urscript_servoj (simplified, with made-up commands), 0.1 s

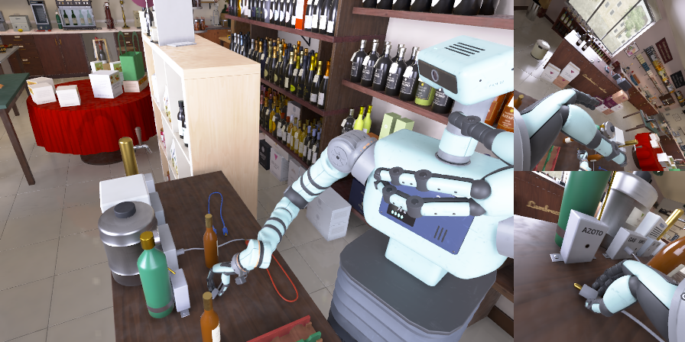R joints -2 37 -20 109 17 -95 135, 392 -380 15, 33 4 -94, 34 -94 8, 16, tips 13 23 105, 18 53 105, 4 50 106. L joints 89 71 -34 98 138 -66 122, 426 93 698, -17 -99 -4, -90 14 42, 81, tips 13 10 103, 18 -89 104, 3 -89 105. Torso joints 370. Base. Camera 713 198 822, -55 -67 -50, -78 63 2
right: servoj([-0.0409, 0.6438, -0.3549, 1.8968, 0.2994, -1.6630, 2.3596])
right: rq_move(204)
right: set_thumb([0.013, 0.023, 0.105])
right: set_index([0.018, 0.053, 0.105])
right: set_middle([0.004, 0.050, 0.106])
left: servoj([1.5528, 1.2340, -0.5922, 1.7126, 2.4023, -1.1521, 2.1329])
left: rq_move(0)
left: set_thumb([0.013, 0.010, 0.103])
left: set_index([0.018, -0.089, 0.104])
left: set_middle([0.003, -0.089, 0.105])
set_torso([0.370])
set_base([0.000, 0.000, 0.0000])

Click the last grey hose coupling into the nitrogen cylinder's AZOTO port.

right: servoj([-0.0393, 0.6398, -0.3564, 1.8898, 0.2969, -1.6617, 2.3625])
right: rq_move(213)
right: set_thumb([0.013, 0.023, 0.104])
right: set_index([0.018, 0.054, 0.105])
right: set_middle([0.004, 0.044, 0.105])
left: servoj([1.5531, 1.2321, -0.5931, 1.7100, 2.4020, -1.1528, 2.1318])
set_base([0.000, 0.000, 0.0002])
